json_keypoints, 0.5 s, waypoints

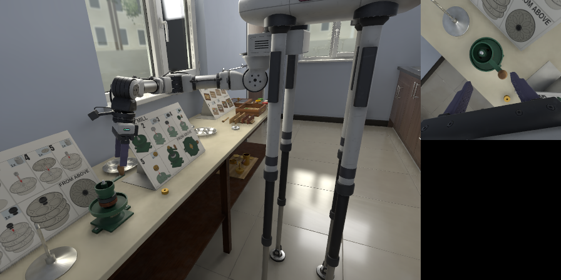R 510 551 205, 11 22 -97, 85 -52 -2, 76. Base. Camera -82 1015 515, 45 -82 -36, -88 -46 -6
{"arm": {"points": [497.1, 524.0, 321.5, 469.5, 575.9, 206.4, 551.0, 525.6, 204.1]}, "base": [0.0, 0.0, 0.000]}

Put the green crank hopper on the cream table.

{"arm": {"points": [515.4, 575.5, 262.3, 490.9, 634.5, 150.0, 576.6, 591.5, 149.6]}, "base": [-0.2, -0.2, 0.000]}
